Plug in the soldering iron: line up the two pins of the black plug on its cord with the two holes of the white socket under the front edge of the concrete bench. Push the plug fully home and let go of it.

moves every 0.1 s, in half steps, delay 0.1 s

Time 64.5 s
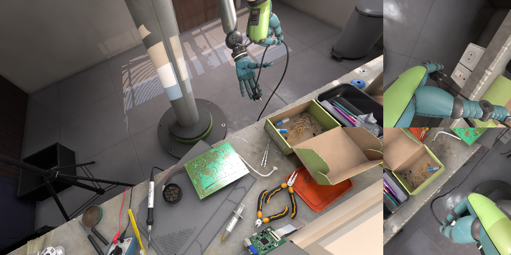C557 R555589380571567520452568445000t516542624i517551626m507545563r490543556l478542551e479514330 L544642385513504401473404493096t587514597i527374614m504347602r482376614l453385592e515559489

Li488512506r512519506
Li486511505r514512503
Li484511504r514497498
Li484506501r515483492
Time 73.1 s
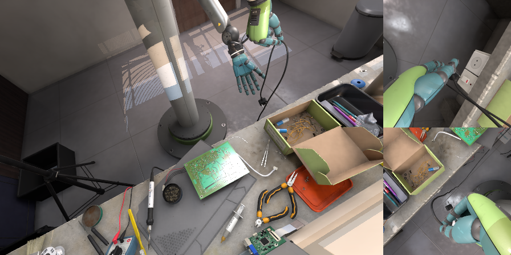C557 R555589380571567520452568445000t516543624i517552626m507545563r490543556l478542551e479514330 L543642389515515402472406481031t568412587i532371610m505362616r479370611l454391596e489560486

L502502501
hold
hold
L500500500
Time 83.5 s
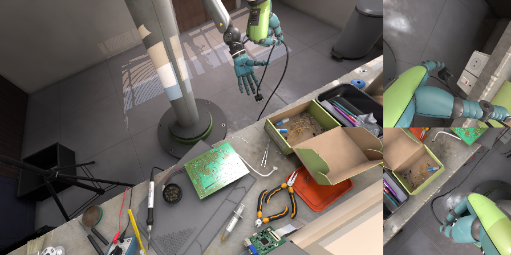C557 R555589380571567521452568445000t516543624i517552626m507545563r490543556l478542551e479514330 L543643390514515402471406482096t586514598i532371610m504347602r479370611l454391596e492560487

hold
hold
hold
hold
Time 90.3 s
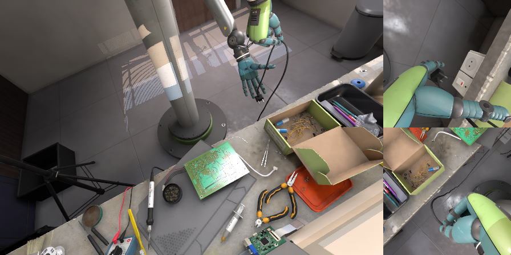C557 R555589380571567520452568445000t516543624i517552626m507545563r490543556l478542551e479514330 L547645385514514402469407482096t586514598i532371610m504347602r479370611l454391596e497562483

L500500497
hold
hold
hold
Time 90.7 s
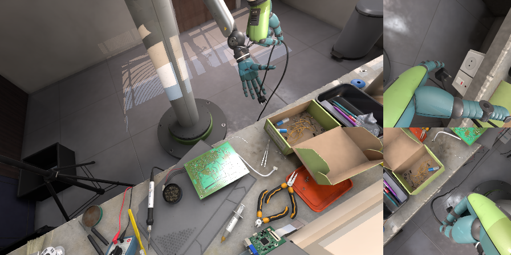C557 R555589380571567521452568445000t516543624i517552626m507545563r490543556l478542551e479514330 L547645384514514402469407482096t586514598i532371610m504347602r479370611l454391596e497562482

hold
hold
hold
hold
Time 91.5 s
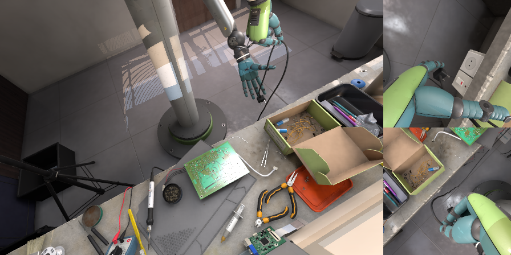C557 R555589380571567520452568445000t516543624i517552626m507545563r490543556l478542551e479514330 L547645384514514402469407482096t586514598i532371610m504347602r479370611l454391596e497562482

hold
hold
hold
hold
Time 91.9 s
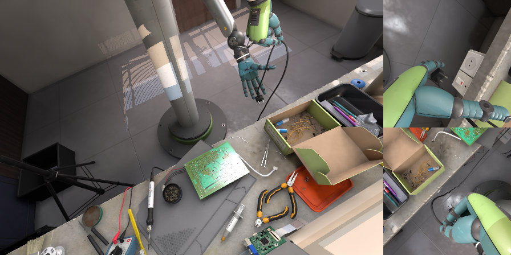C557 R555589380571567520452568445000t516543624i517552626m507545563r490543556l478542551e479514330 L547645384514514402469407482096t586514598i532371610m504347602r479370611l454391596e497562482

hold
hold
hold
hold
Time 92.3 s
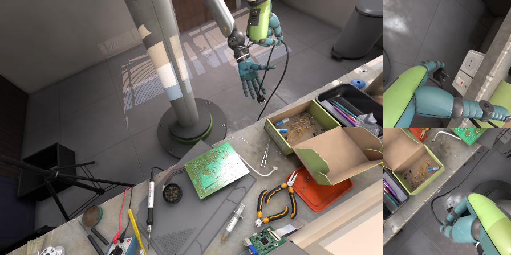C557 R555589380571567520452568445000t516543624i517552626m507545563r490543556l478542551e479514330 L547645384514514402469407482096t586514598i532371610m504347602r479370611l454391596e497562482

L502502497
L504504495
L503502492
L502500491
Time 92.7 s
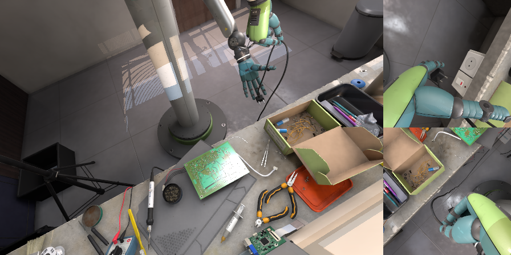C557 R555589380571567520452568445000t516543624i517552626m507545563r490543556l478542551e479514330 L548645384514514402469407482096t586514598i532371610m504347602r479370611l454391596e497562481

L503500490
L502500491
L501500493
L501502493
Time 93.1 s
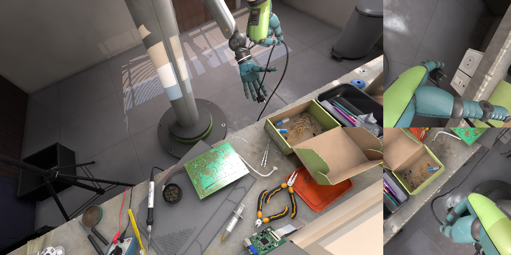C557 R555589380571567520452568445000t516543624i517552626m507545563r490543556l478542551e479514330 L548645381514514402469407482096t586514598i532371610m504347602r479370611l454391596e497563479

L502502491
L501500493
L501500493
hold
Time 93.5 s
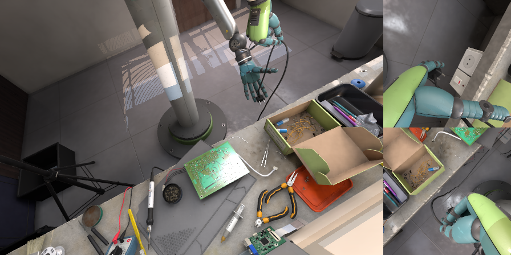C557 R555589380571567520452568445000t516543624i517552626m507545563r490543556l478542551e479514330 L548645380514514402469407482096t586514598i532371610m504347602r479370611l454391596e497563478

L501500496
hold
hold
hold
Li498500500
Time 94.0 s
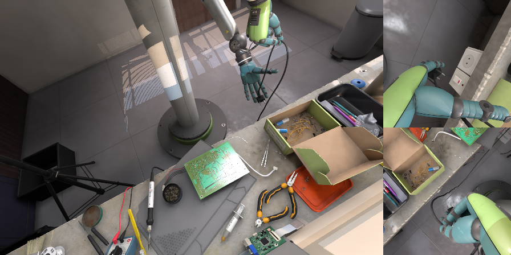C557 R555589380571567521452568445000t516543624i517552626m507545563r490543556l478542551e479514330 L548645379514514402469407482096t586514598i532371610m504347602r479370611l454391596e497563477

Li493500501
Li493500501
hold
Li496501501
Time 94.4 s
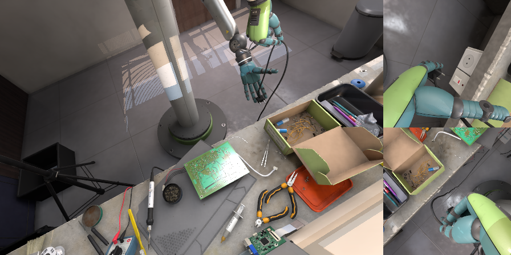C557 R555589380571567521452568445000t516543624i517552626m507545563r490543556l478542551e479514330 L548645379514514402469407482096t586514598i527371611m504347602r479370611l454391596e497563477

Li495501500r501500500
Li494500500
hold
Li496499499
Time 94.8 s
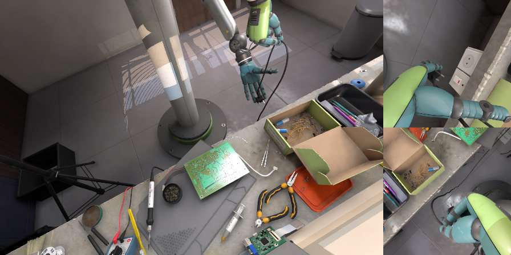C557 R555589380571567520452568445000t516543624i517552626m507545563r490543556l478542551e479514330 L548645379514514402469407482096t586514598i523372612m504347602r477371611l454391596e497563477

Li498499499
Li499499499
Li501497497
Li502492493
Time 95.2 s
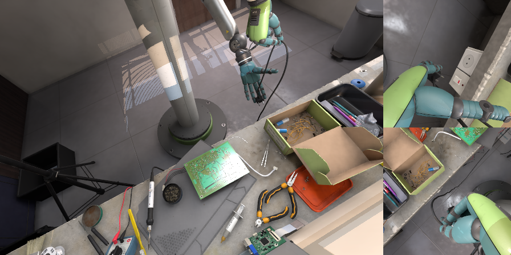C557 R555589380571567520452568445000t516543624i517552626m507545563r490543556l478542551e479514330 L548645379514514402469407482096t586514598i523372612m504347602r477371611l454391596e497563477

R500500500 Li502491492
R497506498 L506500499499498502500i501491492
R491516493 L514504498498494503500i500491491
R484530485 L524508496495490509500i499492491
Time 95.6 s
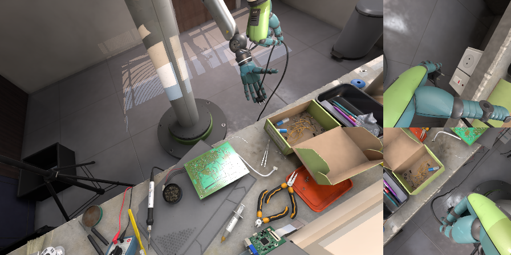C557 R555589380571567521452568445000t516543624i517552626m507545563r490543556l478542551e478514330 L549645379514514402470406482096t586514598i526367608m504347602r478371611l454391596e498563477

R479542478 L533510493494488513500i497494493
R474552475 L541512490493486515500
R470554474 L541514489493484515500
R470554474 L540516491492484517500i499497496m500501501
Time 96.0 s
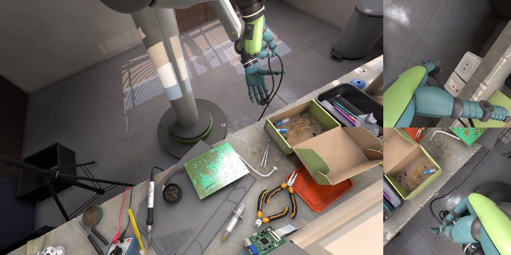C557 R551598376571567520452568445000t516543624i517552626m507545563r490543556l478542551e474518328 L556648378522511403479403484096t586514598i524362603m504346601r478370611l454391596e505564474

R470558471 L543516491492484517500i499497497m501501502
R472556470 L545516492492484517500r501499500
R470554474 L540516491492484517500i499498498m501502503
R471554472 L545518495492484517500i499501500
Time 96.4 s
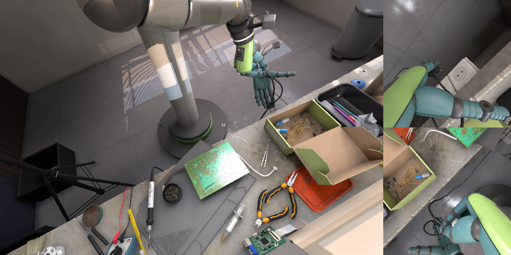C557 R544610370571567521452568445000t516543624i517552626m507545563r490543556l478542551e468523326 L565651376533509406493401489096t586514598i524360602m504346601r478370611l454391596e520562470

R470556474 L543518494493484515500i499502501m501503503
R474550475 L539518495494486513500m500502502r501499499
R478544480 L529516492496490512500i499499500m500501500
R482532484 L523510493m499499498
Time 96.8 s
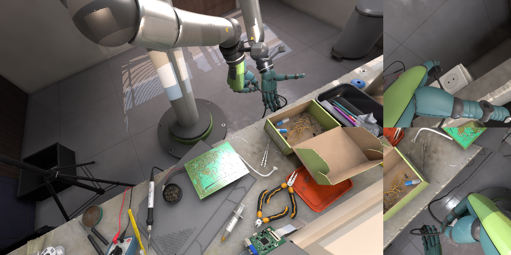C557 R538622364571567521452568445000t516543624i517552626m507545563r490543556l478542551e463527325 L575655375543508410505400494096t586514598i525362602m505348604r478369611l454391596e536558461

R486522489 L512506494i499500500m498498496
L504504498m498497496
R498502499 Lm499499499r502501501
Lm501500501
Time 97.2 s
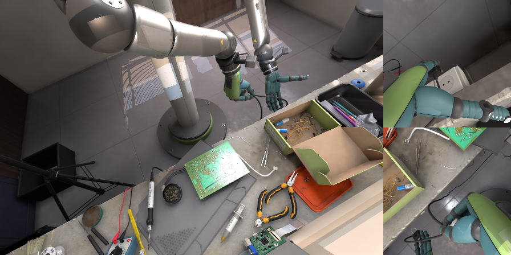C557 R536627361571567520452568445000t516543624i517552626m507545563r490543556l478542551e461529326 L579656374544508411508400495096t586514598i525362603m503346600r478368610l454391596e539556455

L500500500m501501502
hold
Lr501500500
hold
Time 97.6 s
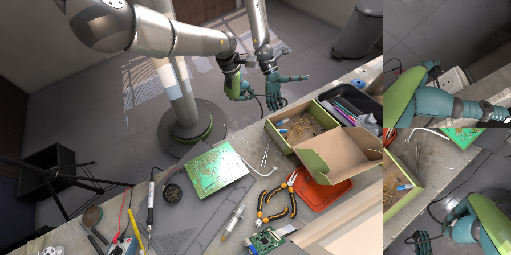C557 R536627361571567520452568445000t516543624i517552626m507545563r490543556l478542551e461529325 L579656374544508411508400494096t586514598i525361602m504346601r478369610l454391596e539556455

hold
hold
hold
hold
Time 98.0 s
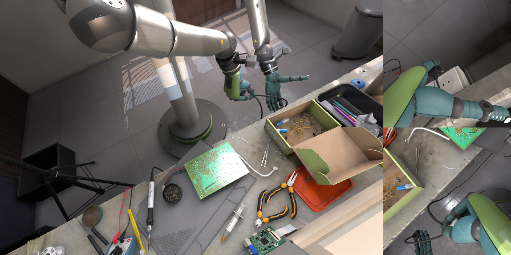C557 R536627361571567520452568445000t516543624i517552626m507545563r490543556l478542551e461529326 L579656374544508411508400494096t586514598i525361602m504346601r478368610l454391596e539556455

hold
hold
Lr501501501
hold
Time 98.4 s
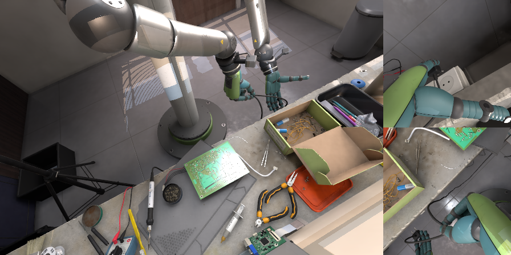C557 R536627361571567520452568445000t516543624i517552626m507545563r490543556l478542551e461529326 L579656374544508411508400494096t586514598i525361602m504346601r478368610l454391596e539556455

hold
hold
Lr501500500
hold
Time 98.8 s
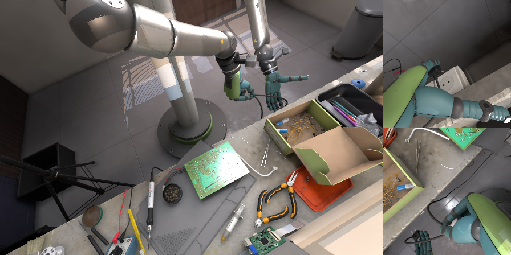C557 R536627361571567520452568445000t516543624i517552626m507545563r490543556l478542551e461529326 L579656374544508411508400494096t586514598i525361602m504346601r478369610l454391596e539556455

hold
hold
R509496502 L499498502498500499500
R516488505 L496496502500502497500
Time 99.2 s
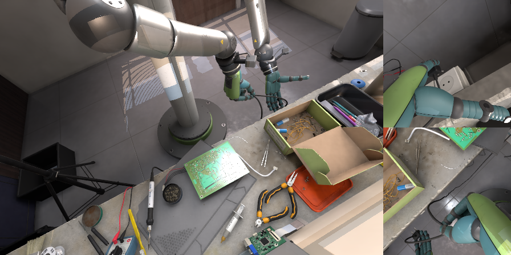C557 R536627361571567520452568445000t516543624i517552626m507545563r490543556l478542551e461529326 L579656374544508411508400494096t586514598i525361602m504346601r478368610l454391596e539556455

R533476510 L495494503501506493500
R543466514 L493492505502510491500i499501501
R553458517 L489492507500512490500
R556456516 L489490507500512490500
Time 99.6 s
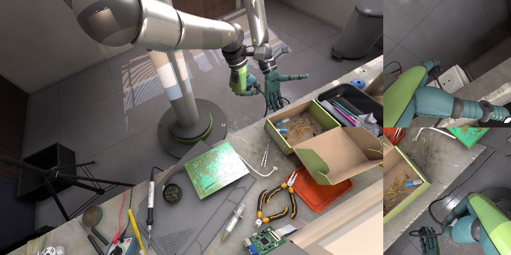C557 R542622363571567521452568445000t516543624i517552626m507545563r490543556l478542551e465527327 L577655374541507409503400494096t586514598i525361602m504346601r478368610l454391596e539556458

R559456519 L489490507502512488500i499500500
R559456519 L491488508502512488500
R559454519e531490525 L488490508500512487500
R558456520e522506527 L491490508500512487500
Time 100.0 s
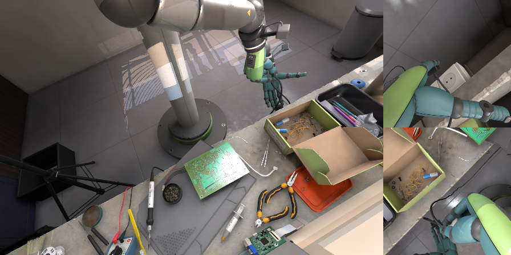C557 R555612367571567520451568445000t516543624i517552626m507545563r490543556l478542551e474523331 L575653376533505406494400493096t586514598i525362602m504346601r478368610l454391596e539556463

R559454522e515516532 L489490507502512488500
R558456518e515514535 L489490507502512488500
R552460515e526496531 L488492508502510488500
R546466516e535474523 L492492507500510490500
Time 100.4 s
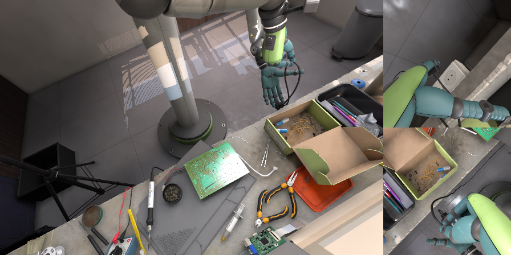C557 R566604371571568521451568445000t516543624i517552626m507545563r490543556l478542551e478525338 L573651377526503403486401493096t586514598i525362602m504346601r478368610l454391596e539556467

R535474510e533470516 L493494505501508493500
R523482506498500499500e523476510 L496496502
R510490503 L496498502501502498500
Li499500499
